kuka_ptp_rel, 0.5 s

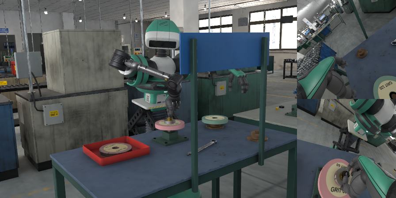R joints -56 133 50 86 141 -92 -125, 444 -252 125, 0 -1 -100, -87 50 0, 6, tips 18 32 106, 18 62 108, 7 43 70, -10 40 62, -21 39 56. L joints 102 64 -81 123 66 -80 60, 502 192 218, 1 -1 -100, -100 0 -1, 78, tips 15 0 124, 24 -93 126, 6 -94 126, -10 -40 66, -21 -39 59. Torso joints 223. Base. Camera 1605 -1161 475, -82 55 -17, 56 82 -4

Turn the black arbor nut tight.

R: PTP_REL {A1 14.27, A2 -20.64, A3 -10.01, A4 19.61, A5 -5.55, A6 32.95, A7 51.56}
R: GRIP(0.0)
R: SET_index({index_x -0.2, index_y -0.9, index_z -1.0})
R: SET_middle({middle_x 0.0, middle_y 0.1, middle_z -4.6})
R: SET_ring({ring_x 0.2, ring_y 0.9, ring_z -3.2})
R: SET_little({little_x -1.0, little_y 0.6, little_z -2.7})
L: GRIP(78.1)
